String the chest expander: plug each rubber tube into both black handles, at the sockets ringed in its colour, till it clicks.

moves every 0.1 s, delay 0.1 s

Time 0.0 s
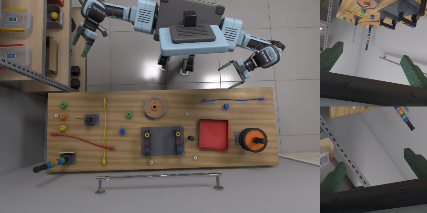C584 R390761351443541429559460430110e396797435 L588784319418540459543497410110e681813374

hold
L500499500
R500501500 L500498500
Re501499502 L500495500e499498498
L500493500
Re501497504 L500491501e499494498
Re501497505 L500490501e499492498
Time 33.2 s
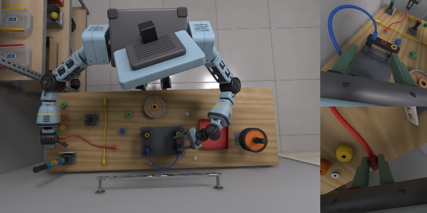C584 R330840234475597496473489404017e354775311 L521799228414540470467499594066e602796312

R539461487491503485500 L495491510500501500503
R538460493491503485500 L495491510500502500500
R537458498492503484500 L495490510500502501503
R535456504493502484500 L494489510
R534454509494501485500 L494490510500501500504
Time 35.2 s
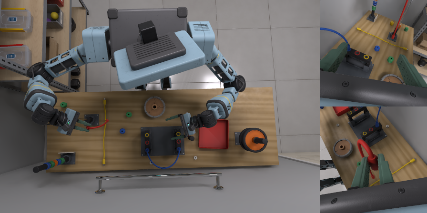C584 R414753250564572473464497407017e346759319 L510778250411539476474499597098e607791313

R556486509500495494500 L495492510500501500503
R555485509499495495500 L495490509
R555487510500495496500 L495490509500501500504
R555487510500496497500 L494490510
R554486509500497498500 L494491510500501500500
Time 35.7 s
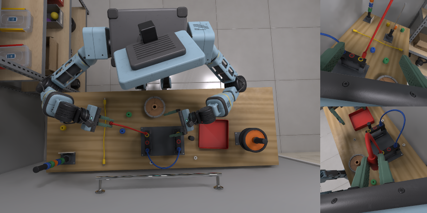C584 R444745255572566479473500404017e357761301 L507773255411539478476499597105e607789312

R550487508500498498500 L495491509
R545489507499498499500 L496492508499501500504
R537491506 L496493507
R529493505500499499500 L497495505
R520495503 L498496504
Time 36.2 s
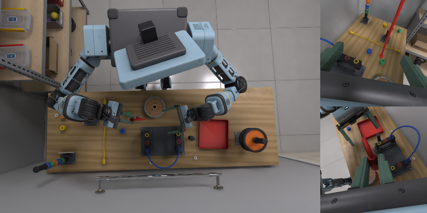C584 R470739259574565481476500403017e375756282 L505769259410539478477500597109e607788310

R513497502
R506498501 L499499501
hold
hold
hold
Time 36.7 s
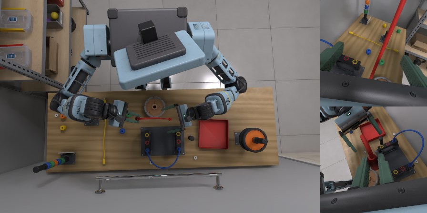C584 R473738259574564482476500403017e378755280 L504768260410539478477500597109e607787310

hold
hold
L500499499
hold
L500499500
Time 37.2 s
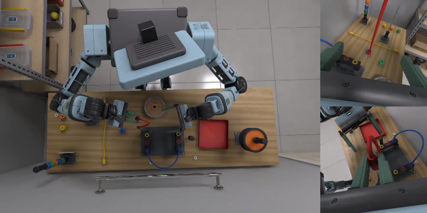C584 R473738259574564482476500403017e378755280 L504768260410539478477500597109e607787309

hold
hold
hold
hold
hold
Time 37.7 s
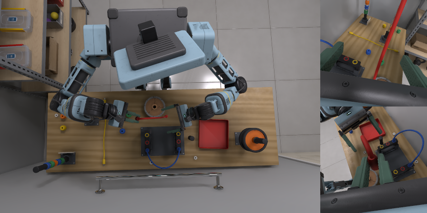C584 R473738259574564482476500403017e378755280 L504768260410539478477500597109e607787309

hold
hold
hold
hold
hold
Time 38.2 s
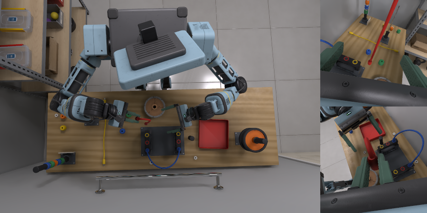C584 R473738259574564482476500403017e378755280 L504768260410539478477500597109e607787309

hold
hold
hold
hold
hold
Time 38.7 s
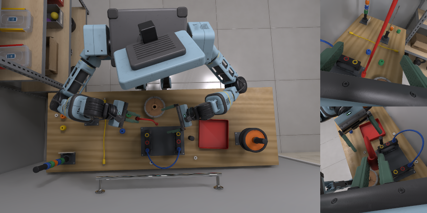C584 R473738259574564482476500403017e378755280 L504768260410539478477500597109e607787309

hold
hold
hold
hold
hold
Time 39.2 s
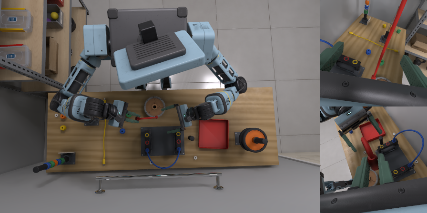C584 R473738259574564482476500403017e378755280 L504768260410539478477500597109e607787309

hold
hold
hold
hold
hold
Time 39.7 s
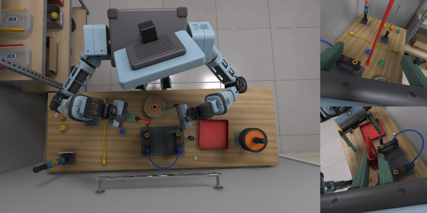C584 R473738259574564482476500403017e378755280 L504768260410539478477500597109e607787309

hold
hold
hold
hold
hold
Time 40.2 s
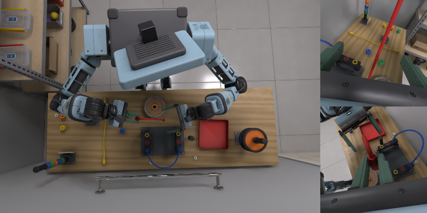C584 R473738259574564482476500403017e378755280 L504768260410539478477500597109e607787309

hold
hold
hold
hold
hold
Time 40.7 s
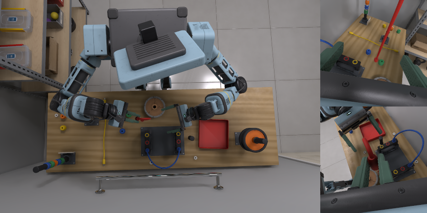C584 R473738259574564482476500403017e378755280 L504768260410539478477500597109e607787309

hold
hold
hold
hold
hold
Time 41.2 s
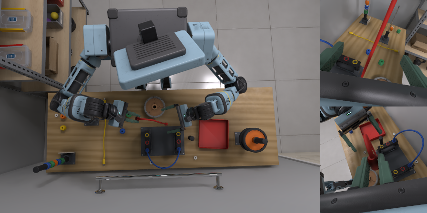C584 R473738259574564482476500403017e378755280 L504768260410539478477500597109e607787309

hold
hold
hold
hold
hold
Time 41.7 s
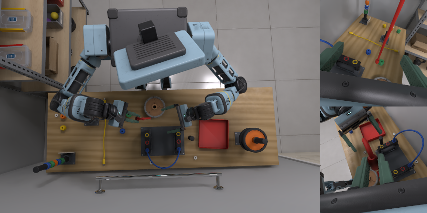C584 R473738259574564482476500403017e378755280 L504768260410539478477500597109e607787309

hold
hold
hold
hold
L492500499
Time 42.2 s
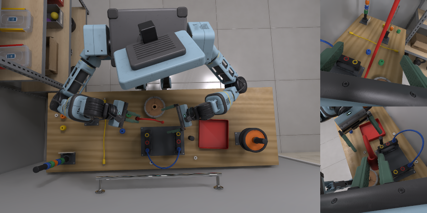C584 R473738259574564482476500403017e378755280 L504768260410539478477500597109e607787309

L481500498
L465501498
L455502498500500499489
L453503500
R500500500 L457506504500500500464
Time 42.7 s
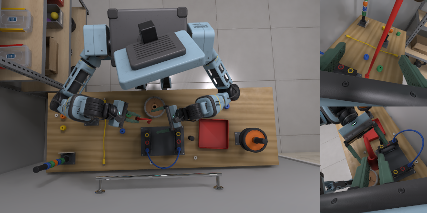C584 R473738259574564482476500403017e378755280 L488768259411539479477500597098e597789300

L471512511
L483516517500500500460
L493521519500500500471
L497525518500500500481
L501531512
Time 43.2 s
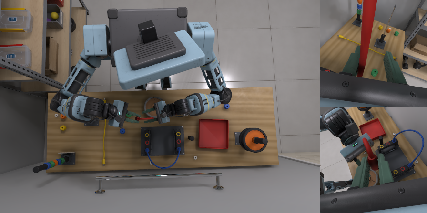C584 R473738259574564482476500403017e378755280 L477777266411539479477500597036e588795297

L504535507
L507537503
L508537501
L507536500
L506534499
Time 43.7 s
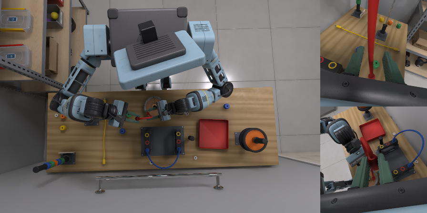C584 R473738259574564482476500403017e378755280 L479795269410539479477500597036e593803309

L506532499
L506529498
L505522499500500499500
L503514499
L501506499
